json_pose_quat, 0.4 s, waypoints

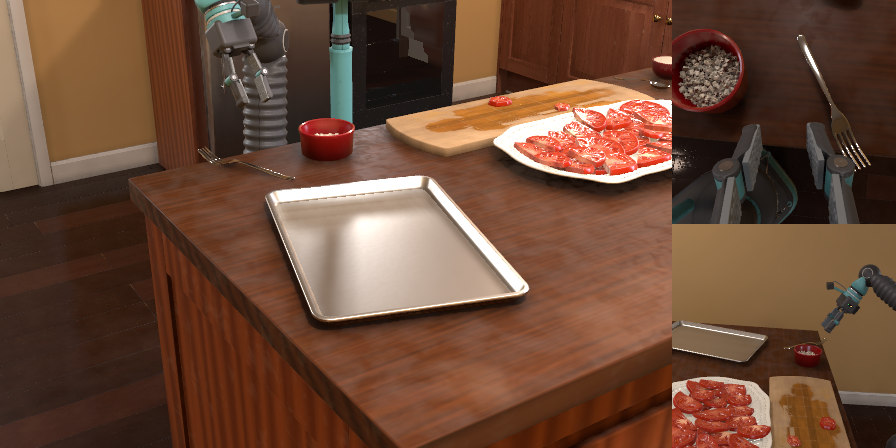R 390 113 1015, 35 44 -83, 79 -61 1, 37. Camera 1744 610 1446, -87 -23 -43, -25 97 -1
{"arm": {"position": [0.390, 0.113, 1.015], "rotation": [0.124, -0.857, -0.424, -0.264], "gripper": 0.037}}

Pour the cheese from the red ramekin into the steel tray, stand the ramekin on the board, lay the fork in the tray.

{"arm": {"position": [0.403, 0.200, 1.009], "rotation": [0.110, -0.870, -0.420, -0.234]}}
